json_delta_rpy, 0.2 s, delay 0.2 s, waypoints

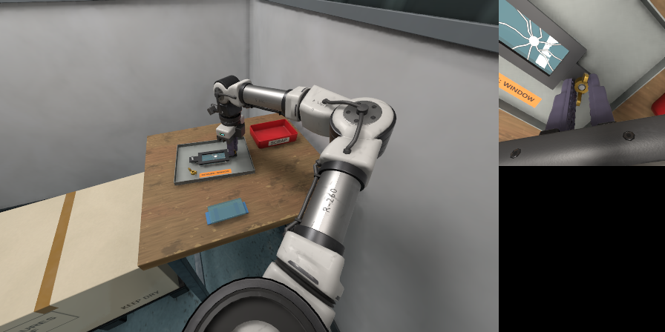R 780 103 35, 1 0 -100, 93 -36 1, 15. Base. Head 4 45. Camera 251 6 487, 70 5 -71, 7 -100 0

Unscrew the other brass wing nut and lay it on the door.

{"arm": {"position": {"x": 0.3, "y": 0.3, "z": -0.4}, "rotation": {"roll": 0.0, "pitch": 0.0, "yaw": 2.4}, "grip": 0.00}, "base": {"forward": -0.3, "left": 0.0, "turn_left": 0.0}}
